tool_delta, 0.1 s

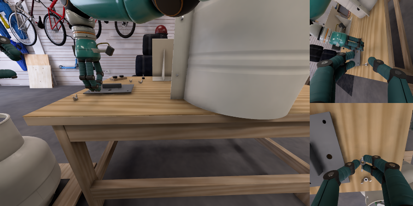R -213 91 372, 0 100 0, 0 0 -100, 6, tips 0 -12 146, 12 12 146, -12 10 147. L -309 6 231, 62 42 66, 6 82 -58, 28, tips 0 24 146, 12 -22 147, -12 -21 146. Base. Head -2 23. Camera 761, 0 39 92, 100 0 0

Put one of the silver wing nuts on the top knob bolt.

R500500500500500500494t500504499i500497499m500497499 L500500500500500500499t500501500i500500500m500501500 B500500500
